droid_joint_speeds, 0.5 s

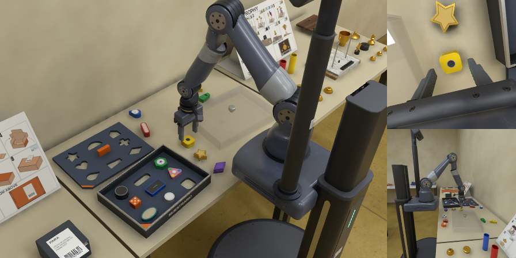R joints -15 52 101 1 27 13, 440 102 58, 0 1 -100, -2 100 1, 63. Torso joints 556. Base. Camera -523 1036 1232, 54 -54 -65, -69 -72 2

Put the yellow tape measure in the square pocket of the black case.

[0.01, 0.02, -0.01, -0.01, 0.00, 0.02, 0.42, 0.000, 0.000, 0.000, 0.000]
